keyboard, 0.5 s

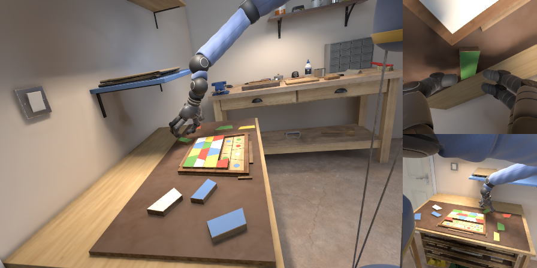R -149 332 1003, -47 86 20, -68 -21 -70, 47, tips 0 -36 159, 15 34 160, -15 34 160. Base. Camera 388, -5 32 94, 99 16 0

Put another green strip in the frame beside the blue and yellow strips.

> a2 f2 w3 e1
